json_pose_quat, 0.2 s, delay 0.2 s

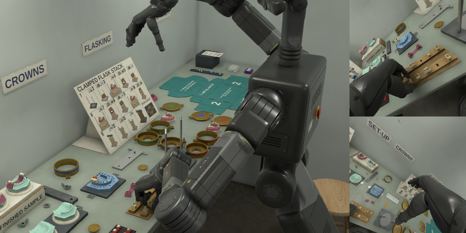R 431 73 511, 0 -1 -100, 100 0 0, 96, tips 15 -12 123, 21 106 124, 4 106 125, -13 107 122, -28 104 102. L 345 218 27, 0 0 -100, -100 1 0, 10, tips 15 -29 124, 15 -65 125, 7 -43 74, -10 -40 66, -21 -39 59. Base. Camera -288 1313 944, 40 -81 -43, -90 -44 0
{"right": {"position": [0.431, 0.073, 0.511], "rotation": [0.001, 0.708, 0.707, -0.002], "gripper": 0.096, "thumb": [0.015, -0.012, 0.123], "index": [0.021, 0.106, 0.124], "middle": [0.004, 0.106, 0.125], "ring": [-0.013, 0.107, 0.122], "little": [-0.028, 0.104, 0.102]}, "left": {"position": [0.345, 0.218, 0.027], "rotation": [0.001, 0.703, -0.711, -0.002], "gripper": 0.010, "thumb": [0.015, -0.029, 0.124], "index": [0.015, -0.065, 0.125], "middle": [0.007, -0.043, 0.074], "ring": [-0.010, -0.040, 0.066], "little": [-0.021, -0.039, 0.059]}, "base": [0.000, 0.000, 0.000]}

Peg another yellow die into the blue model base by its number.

{"left": {"position": [0.345, 0.219, 0.027], "gripper": 0.003, "thumb": [0.015, -0.033, 0.124], "index": [0.016, -0.059, 0.125], "little": [-0.021, -0.039, 0.060]}}
